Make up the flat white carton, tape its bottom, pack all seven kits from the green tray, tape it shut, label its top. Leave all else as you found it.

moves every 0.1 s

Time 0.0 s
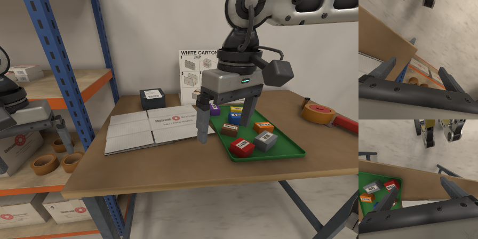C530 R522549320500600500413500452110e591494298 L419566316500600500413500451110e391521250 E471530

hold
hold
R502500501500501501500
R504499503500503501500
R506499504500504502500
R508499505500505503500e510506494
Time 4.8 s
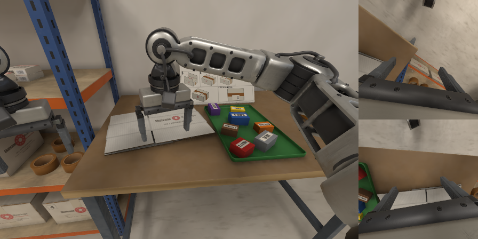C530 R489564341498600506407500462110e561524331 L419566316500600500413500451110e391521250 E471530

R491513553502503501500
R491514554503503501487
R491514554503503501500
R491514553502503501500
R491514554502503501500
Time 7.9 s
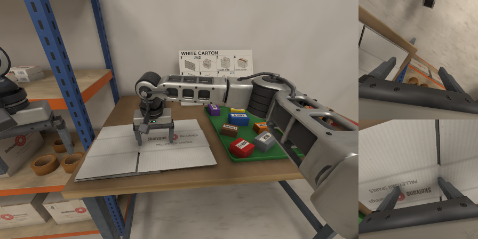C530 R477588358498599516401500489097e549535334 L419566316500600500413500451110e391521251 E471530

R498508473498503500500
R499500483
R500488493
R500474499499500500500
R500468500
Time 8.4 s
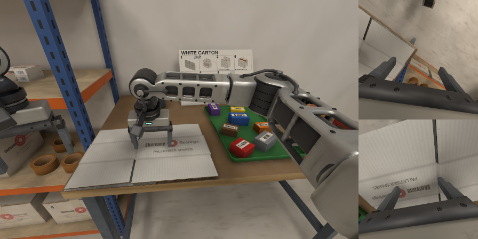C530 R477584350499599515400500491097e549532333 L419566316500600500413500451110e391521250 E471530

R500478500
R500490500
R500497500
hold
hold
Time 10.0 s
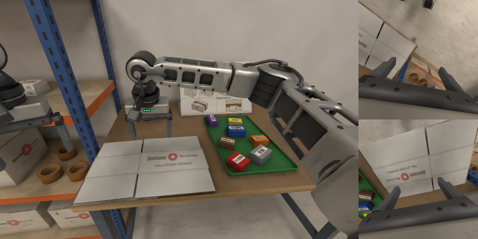C530 R477574350499599514400500491097e548528333 L419564316500600500413500451110e391520250 E471530

R500491500e501488500 L500492500e499487500
hold
hold
R500500500
hold
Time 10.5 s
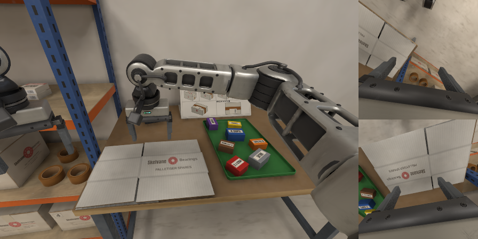C530 R477576350499599514400500491097e548529333 L419566316500600500413500451110e391521250 E471530

hold
B494500500
B482500500
B467500500
B454500500
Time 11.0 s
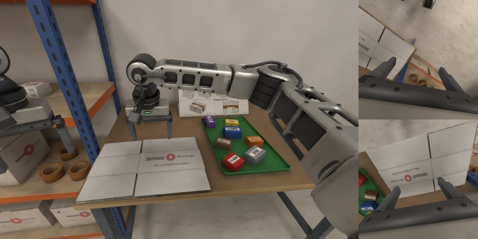C530 R477576350499599514400500491097e549529333 L419566316500600500413500451110e391521250 E471530

B446500500
B445500501
B449500501
B459500500
B473500500
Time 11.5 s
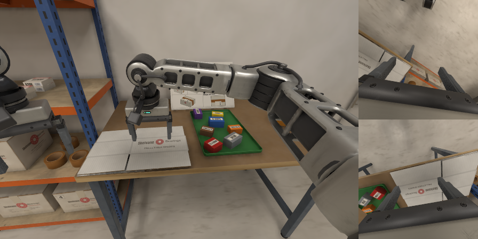C530 R476576350499599514400500491097e548529334 L419565316500600500413500451110e391521251 E471530

B488500500
B499500495
B503500484
B502500472
R501500500 B501500460
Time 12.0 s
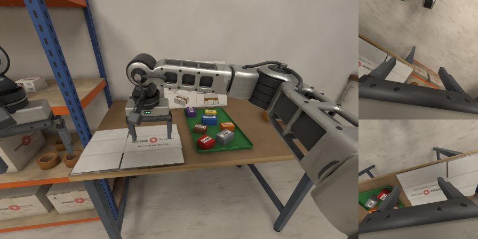C530 R477576350499599514400500491097e550529333 L419566316500600500413500451110e392521252 E471530

R501500500 L501499500 B502500450
L501500501 B502500441
R501500500 B502500434
L501500500 B502499428
R501500500 B503499425
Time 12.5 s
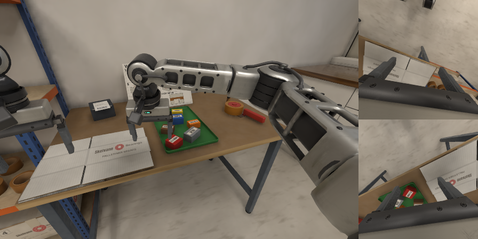C530 R477576350499599514400500491097e552529332 L419566316500600500413500451110e392521254 E471530

B503500423
R500500500 B503500424
B503500426
B503500431
B503500437
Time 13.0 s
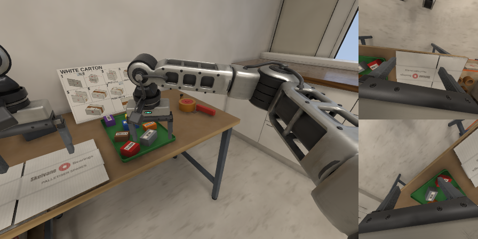C530 R477576350499599514400500491097e549529333 L419566316500600500413500451110e391521250 E471530

B502500446
B502500455
R499500500 B502500466
B501500478
L499500499 B500500490
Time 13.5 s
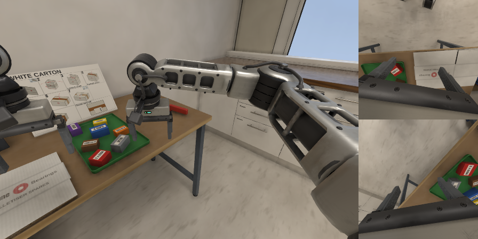C530 R477576350498599514400500491097e549529333 L419566316500600500413500451110e391521250 E471530

R499500499
hold
hold
hold
hold
B505500506
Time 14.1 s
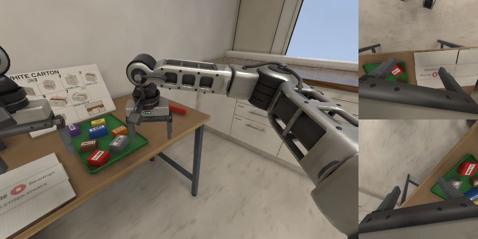C530 R477576350499599514400500491097e548529333 L419566316500600500413500451110e391521250 E471530

B515500519
B527501535
R497501501 L498501501 B537502549
L498501500 B545503560
B551503567
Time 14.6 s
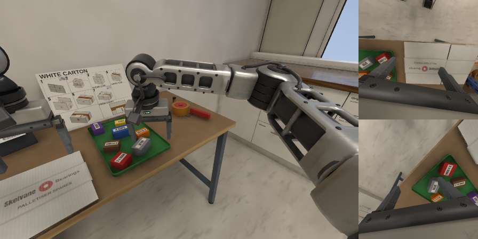C530 R476576350499599514400500491097e548529333 L419565316500600500413500451110e391521250 E471530

B553503570
B552503569
L500500499 B548503564
B542502555
B533501543
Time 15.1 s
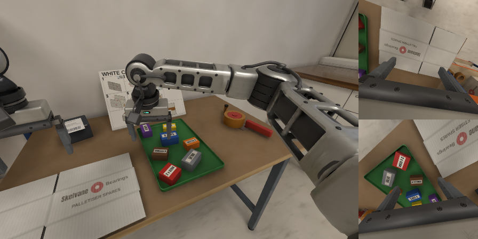C530 R476576350499599514400500491097e548529333 L419566316500600500413500451110e391521250 E471530

B522501529
B510501514
R502499499 L502499500
hold
hold
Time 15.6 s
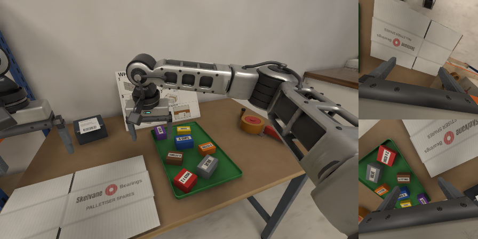C530 R477576350499599514400500491097e548529333 L419566316500600500413500451110e391521250 E471530

L499500500
hold
hold
hold
R500503498500507501500 L496503499502500499500
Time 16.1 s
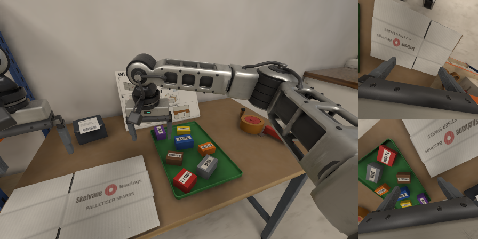C530 R477576350499599514400500493097e548529333 L419566316500600500413500451110e391521250 E471530

R500507497500515502496 L492505497504500498500
R500508497499518503500 L489506496504501497500
R501506497499519503490 L490505496504501497500
R501505497499519503500 L490506497504501497500
R500505497500519503492 L490506497505501496490
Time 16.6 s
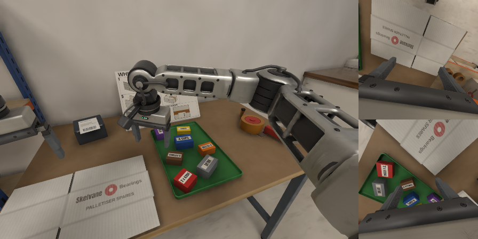C530 R477580349498599514403495523085e549531333 L414568314505600507412508453110e385524244 E471530

R500506497500519503500 L490506496505500496500
R500506497499518502492 L490505496505500497493
R500506497499518502500 L489506497504501498500
R500506497499519503492 L489506497504501498492
R500505497500519503500 L489506496505501497500
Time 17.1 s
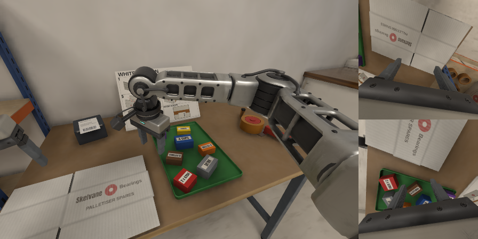C530 R477583347498599513420491559061e550533333 L408572312511598517412518455085e381528236 E471530

R500505498500518503493 L489506496505501497491
R500506498499518503500 L489506496505500497500
R501506498499519503492 L489507496505500497491
R501505497500519502500 L488507496505501498500
R500505497500518502492 L487507496505501498490
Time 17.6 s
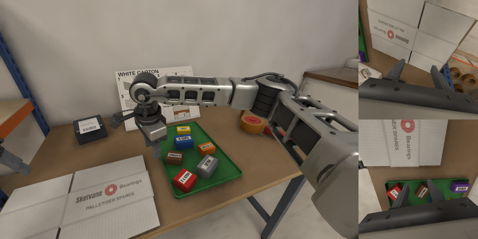C530 R477586346498599513446488583038e550535334 L402576310517595526413527459057e377533227 E471530

R500506497499518503500 L488508495505501498500
R500506497499519503492 L488508495505501499490
R501505498500519503500 L487508496504500500500
R500505498500518503492 L487508496504500500490
R500506498500519503500e501500500 L488509495504501500500
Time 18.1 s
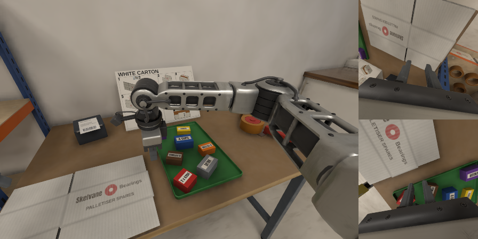C530 R477589344497599513479486597023e551537334 L395580307518592534413531462037e375536219 E471530

R500506497499519503493 L488509495504501500489
R501505497499518503500 L488509495504500501500
R500505497500518503493 L488509495504500502489
R500505497500519503500 L488509495504500502500
R500505497499519503493 L488510495503500502491
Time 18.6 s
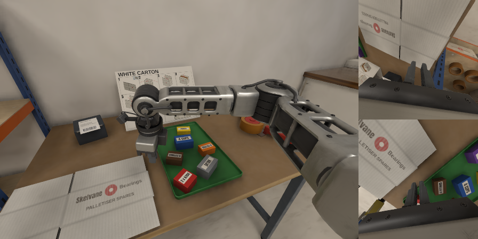C530 R477592343496599514515487598000e551538334 L388585305516590541412532465003e374539211 E471530

R500505498499518503500 L488511496503500504500
R500506498500518503500 L488511496502500505495
R500506497500519503500 L489511495502500505500e499498492
R500506497499519503500 L490510495502500505500e500498491
R501505498499518503500 L491509496502500505500
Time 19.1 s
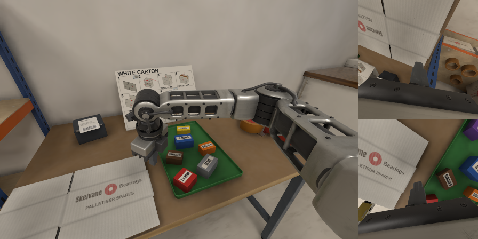C530 R477594341495599514548490587000e552540334 L382590302508589544409525466000e373539206 E471530

R500505498500518503500 L491510496501499505500
R500506498500519503500 L491510496501499505500
R500505497500519503500 L492509496501500505500
R501505497499519503500e501499500 L493509496500500506500
R501506498499518503500e501499500 L492508497500499506500
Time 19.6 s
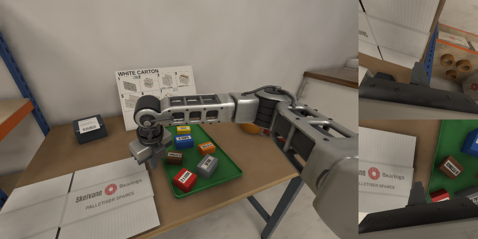C530 R478597340495599515576494564000e552542333 L378595300499589546407516466000e373540204 E471530

R500505498500518503500e501503500 L492508497500499506500
R500505497500518503500 L493508496500499505500
R500505497499518504500 L493508497501499505500
R500506498499516503500 L493507497501500505500
R500504499500510502500 L496505498500500503500
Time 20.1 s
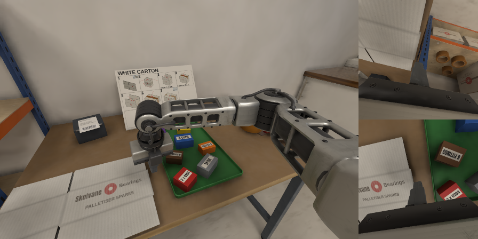C530 R477600339494599516593499538000e553543333 L374599299490588546407508465000e374541202 E471530

R500501499500504501500
L500501500500500501500
hold
R500501500500500500500 L500500500
hold
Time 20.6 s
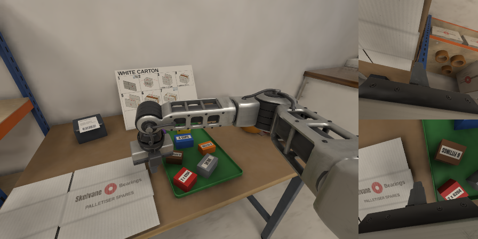C530 R478600338494598516593500536000e553543333 L374599299489588546407507465000e374541202 E471530

R500500500 E502501
E519505
E548514
E582523
E607530
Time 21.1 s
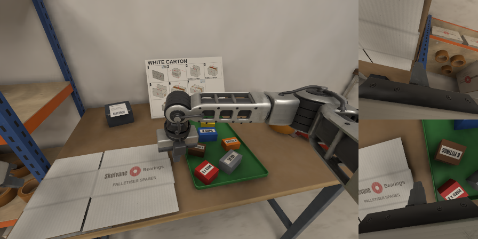C533 R496599341496598517598500520000e569542323 L387598318497588548402507480000e371540223 E480533

E615533
E604530
E575522
hold
hold
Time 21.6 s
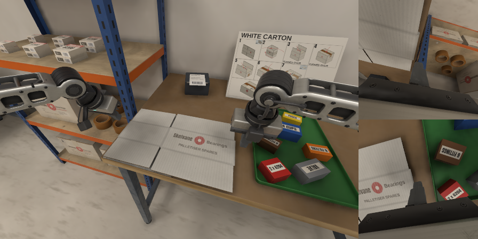C541 R548596329505598517596500471000e605540279 L442595362520588543405507529000e382538285 E509541

hold
hold
hold
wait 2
R500507500 L501507500
R499514500500501500500 L502515500499500500500
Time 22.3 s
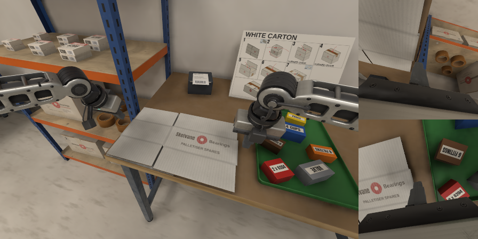C541 R550598328505599516595500469000e605540277 L445597363520588543405507531000e384538288 E510541

R499517500 L502519500
R499516500 L502519499
R499517500 L501518499
R499516501 L501517500
R496509501 L501511500
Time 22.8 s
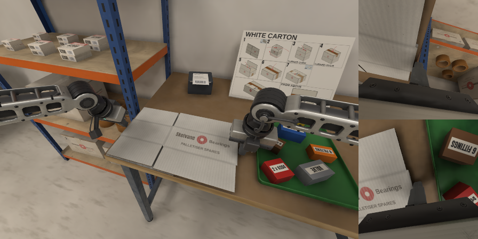C541 R549607328505599516595500468000e604544277 L445606363521588542405507531000e385541289 E510541

R493503502 L502503499
R492500503 L502503499
R493499503 L503503499
R494493502 L507503498
R493487502 L511503496
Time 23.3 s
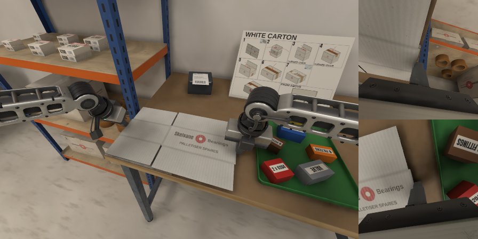C541 R547605329507599516595499468000e602545279 L445606363519588543405506530000e385541289 E510541

R492484503 L513503496
R491483503 L515503495
R489480503502499504500
R487477503502499506500 L514503495
R487474503503499508500 L512503496
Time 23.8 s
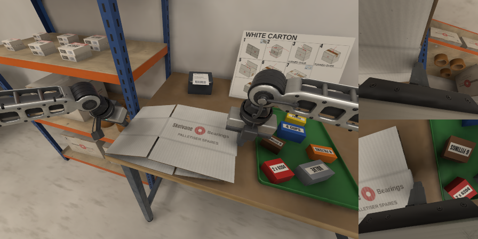C541 R545595330504599517595502468000e602541280 L446606363517588544404504529000e386541290 E510541

R485471504504499511500 L511503496
R484469505505499513500 L510503497
R486471504504500513500 L509503497
R491482503503500509500
L507503497499501498500
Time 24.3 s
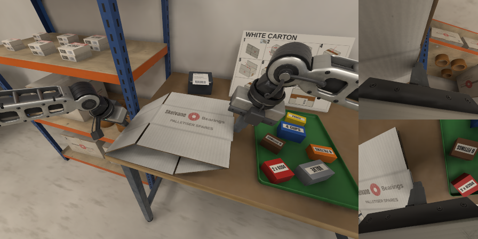C541 R540582332487596523593520469000e605538278 L446606363519588543405505530000e385541290 E510541

hold
hold
hold
R509519499501499503500 L502500499498501496500
R518537497501499505500e517516480 L498497501497501493500
R520543495501500505500 L500495501496500490500
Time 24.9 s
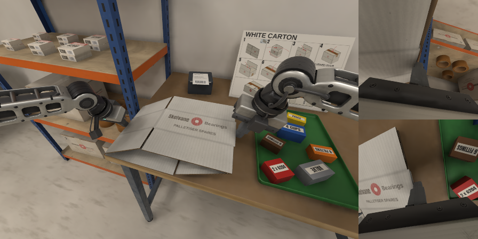C541 R544590331484596524592523470000e609541273 L445606362523588542405510531000e384541288 E510541

R516537495502500505500 L504493499496500486510
R512530496502500505500 L508494497495500483507
R508522497502500505500 L510494497493501482514
R503513499 L511495497492502483500
R500505500501500502500 L511494497492502483522
